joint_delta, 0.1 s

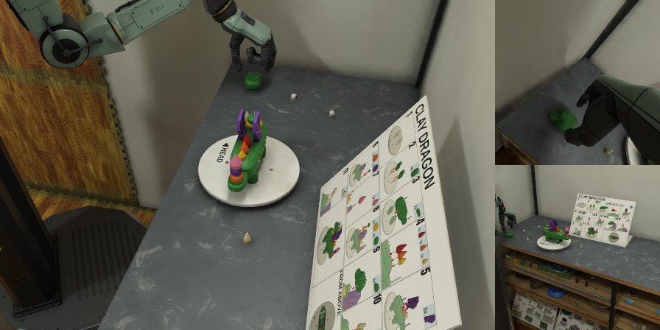R joints -5 8 101 -18 -77 29, 624 3 65, -1 0 -100, 91 -42 -1, 36, tips 19 18 149, 19 94 150, 8 52 89, -13 49 80. Torso joints 704. Base. Camera 251 -992 715, 24 68 -69, 94 -34 -1

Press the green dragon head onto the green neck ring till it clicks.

R501499501501501500501t500500500i500500500m500500500r500500499 B500500500
